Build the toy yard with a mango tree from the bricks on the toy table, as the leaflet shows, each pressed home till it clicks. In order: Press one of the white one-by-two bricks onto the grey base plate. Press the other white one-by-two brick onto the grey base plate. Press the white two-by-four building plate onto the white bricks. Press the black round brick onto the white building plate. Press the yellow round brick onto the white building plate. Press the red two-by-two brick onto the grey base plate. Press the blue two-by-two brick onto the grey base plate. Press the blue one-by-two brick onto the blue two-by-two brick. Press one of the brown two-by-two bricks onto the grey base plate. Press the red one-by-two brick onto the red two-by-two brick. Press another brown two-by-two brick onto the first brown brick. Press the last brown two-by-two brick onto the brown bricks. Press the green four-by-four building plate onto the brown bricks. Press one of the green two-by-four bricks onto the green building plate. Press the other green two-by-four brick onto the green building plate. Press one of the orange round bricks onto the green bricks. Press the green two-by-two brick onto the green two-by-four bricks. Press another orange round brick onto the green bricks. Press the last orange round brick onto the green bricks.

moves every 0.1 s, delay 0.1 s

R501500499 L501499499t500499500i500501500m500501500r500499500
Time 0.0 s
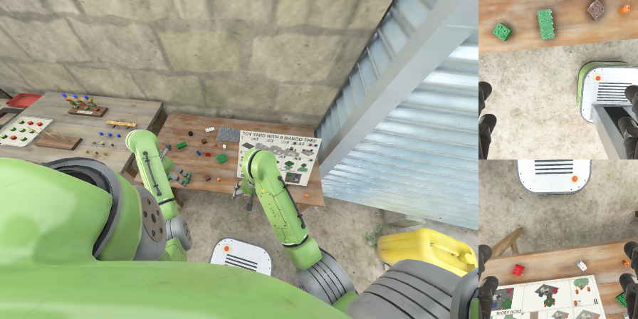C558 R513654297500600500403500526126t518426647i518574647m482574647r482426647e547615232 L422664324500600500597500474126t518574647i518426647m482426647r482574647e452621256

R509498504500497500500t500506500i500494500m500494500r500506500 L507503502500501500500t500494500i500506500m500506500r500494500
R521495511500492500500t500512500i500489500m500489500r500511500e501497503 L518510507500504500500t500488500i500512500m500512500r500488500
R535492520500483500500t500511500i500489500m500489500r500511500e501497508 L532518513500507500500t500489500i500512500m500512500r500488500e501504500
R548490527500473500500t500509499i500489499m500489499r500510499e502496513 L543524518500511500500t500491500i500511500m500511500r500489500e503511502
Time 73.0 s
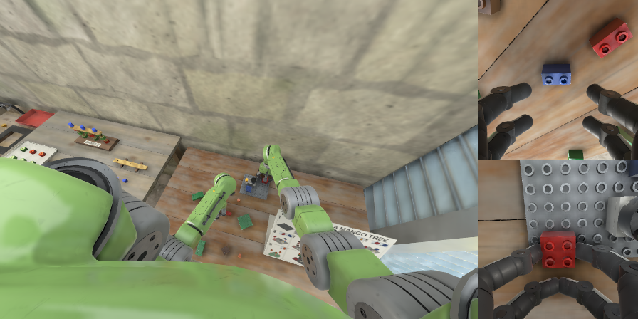C558 R540718350502600499404502528025t518480645i518521646m482505641r482495641e545621281 L466711300470594483550500413054t519535647i518466646m482465646r482534646e451629245

R501509496
hold
R501509496500500500500
hold
hold
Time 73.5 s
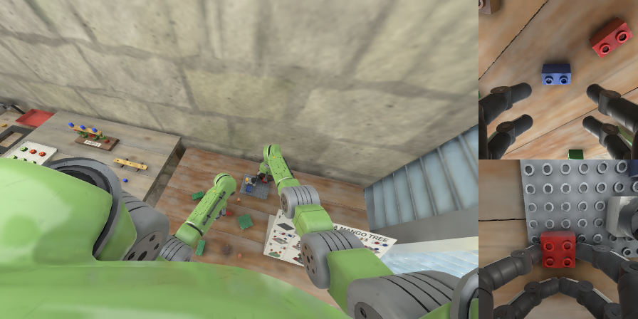C558 R540718350501600499404502528025t518480645i518521645m482505641r482495641e545621282 L466711300470594483550500413054t519535647i518466646m482465646r482534646e451629246

R500504498t500521491i500469486m500483491r500517491 L501509501500497500500t500497500i500502501m500502501r500498501
R500500499t500507498i500488497m500494498r500506498 L501517502500495500500t500491500i500508501m500508501r500492501
R500499499t500499500i500500501m500501500r500499500 L500515502t500488499i500512500m500512500r500488500
Rt500499500i500501500 L500508500500499500500t500487500i500512500m500512500r500488500
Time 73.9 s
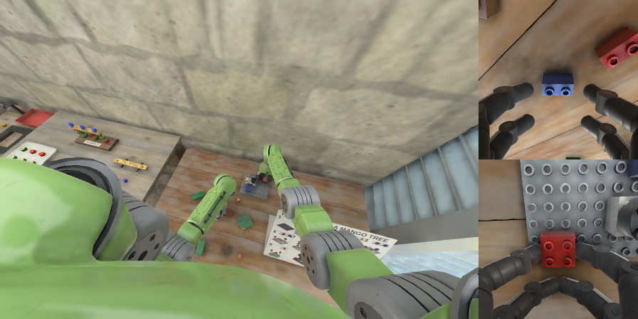C558 R540717349501600499404502528026t518479646i518521646m482506642r482494642e545621281 L466716300471594481554500416044t519530647i518469647m482469647r482531647e452630246

Rt500499499i500502500m500501499r500499499 Lt500488500i500512500m500513500r500487500
Rt500499500i500503500m500502500r500498500 Lt500493498i500510497m500511497r500489497
Rt500495500i500506500m500508501r500492501 Lt500484493i500525490m500523490r500477490
Rt500493501i500507501m500515504r500485504 Lt500476487i500538479m500532481r500468481
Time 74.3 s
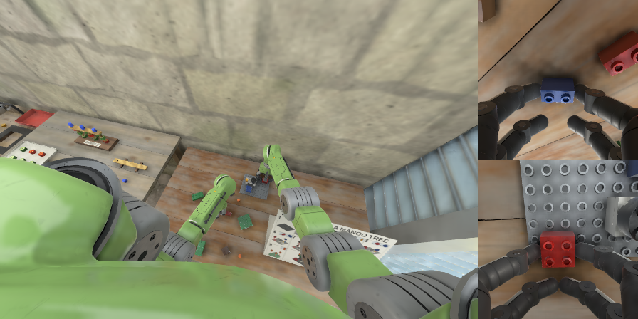C558 R540717349502600499404502528031t518477646i518523646m482508641r482492641e545621280 L466717300471594481554500416027t519521647i518478647m482484646r482516646e452631247

Rt500495501i500508501m500516504r500484504 Lt500474487m500527484r500473484
Rt500499500i500508501m500512503r500487503 Li500537480m500519489r500481489
Rt500501500i500508501m500507502r500492502
Rm500504501
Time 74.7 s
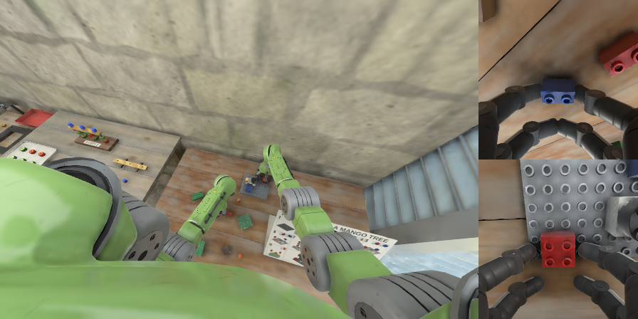C558 R540717349502600499404502528041t518471646i518528646m482524645r482476645e545621280 L466717300471594481554500416025t519520646i518479646m482495640r482505640e452631247

Ri500502501
Ri500496500
Ri500495500r500499500
hold
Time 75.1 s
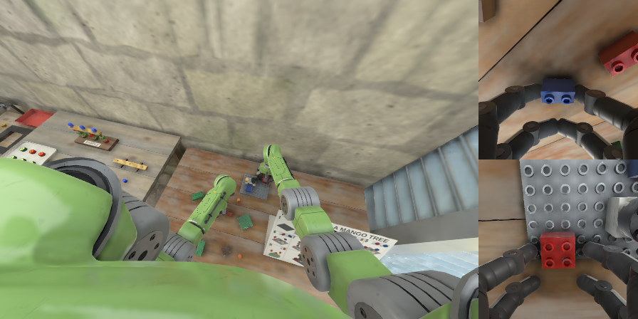C558 R540717349502600499404502528043t518472646i518531647m482527646r482473646e545621280 L466717300471594481554500416025t519520646i518479646m482495640r482505640e452631246

Rm500501500
R501497498500499500500t500497500i500502500m500504500r500496500 L501498500500499500500
R505488496499496500500t500493500i500506500m500508500r500493500 L506487503
R511480492499491501500r500493500 L514477507500496500500
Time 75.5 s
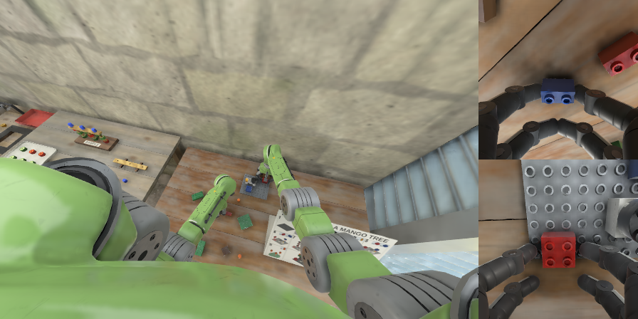C558 R540716348502600499404502527043t518471646i518530647m482529646r482471646e545622279 L467716300471594481555500416025t519520646i518479646m482495640r482505640e452631247

R518481487498477503500 L531476516501488499500
R523487483497463505500 L547479526501480499500
R524492484497457506500 L554483532500474500500
R522496485497456507500 L555487534499471500500
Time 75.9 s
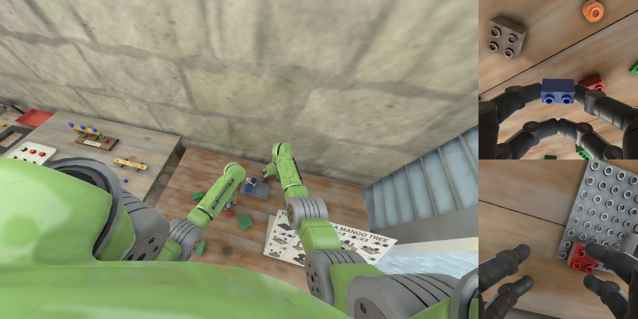C558 R548709343497600496401497487053t518466646i518534647m482534646r482465646e549623273 L482707309477594477572500430025t519520646i518479646m482495640r482505640e458627257

R520497486498456508500 L555490533499471500500
R518497487499456508500 L553492531499474501500
R517497486500456509500 L543499524500481500500
R518497486501456509500 L530506517500489500500
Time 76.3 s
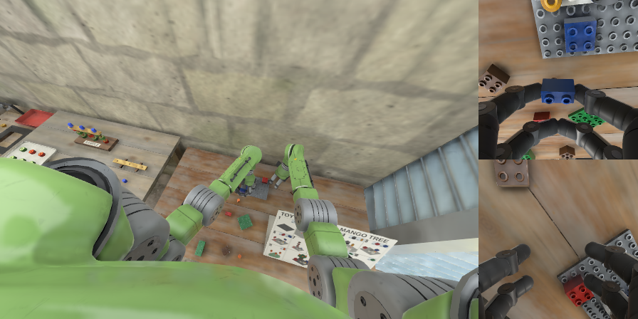C558 R556708337490599490431486429053t518465646i518535647m482535646r482465646e554621270 L506703322486593467593501464025t519520646i518479646m482495640r482505640e472621279

R518497487502456510500 L515511508
R517498487503456511500 L505511502501499499500
R518497487504457511500 L499507499
R519498485504457511500
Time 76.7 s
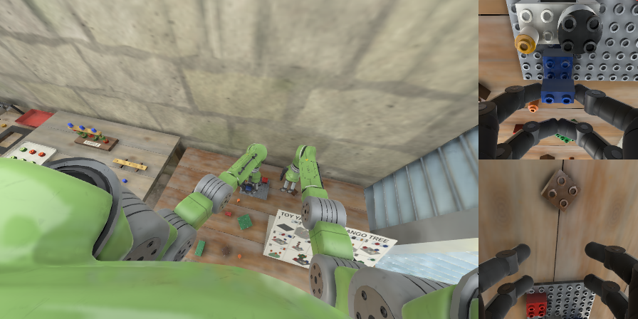C558 R564707331482597485492483402053t518465646i518535647m482535646r482465646e558619270 L512708325488593466595501470025t519520646i518479646m482495640r482505640e479619287

R521499485505457512500e514496504
R522500484505458513500
R521502485505466511500
R517504487504476508500
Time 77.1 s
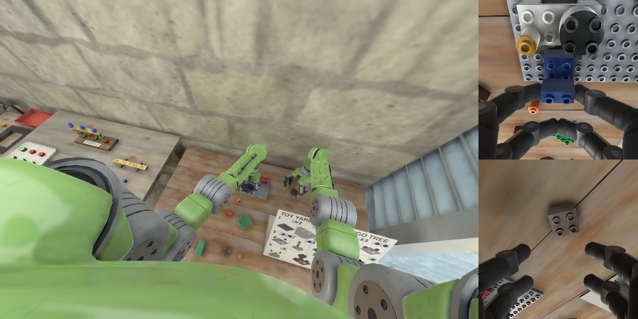C558 R573707325476595479553495415053t518465646i518535647m482535646r482465646e564617271 L512708325489593466595501470025t519520646i518479646m482495640r482505640e479620287

R510508491502486504500
R503509497
R499507499
hold
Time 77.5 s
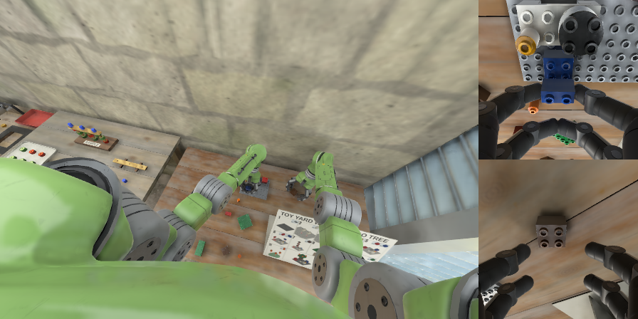C558 R577710322474594477567500426053t518465646i518535647m482535646r482465646e567617272 L511708325489593466595501470025t519520646i518479646m482495640r482505640e478620287

R499499499
hold
L500500499
L500503500
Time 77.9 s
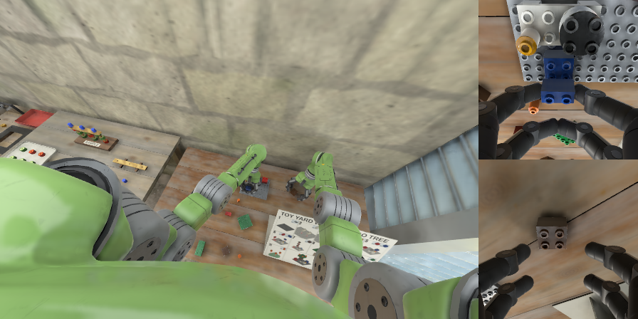C558 R577711322475594477567500426053t518465646i518535647m482535646r482465646e568617272 L512708325489593466595501470025t519520646i518479646m482495640r482505640e478620287

L500505500500499500500
L500505500
L499504500
L499504499
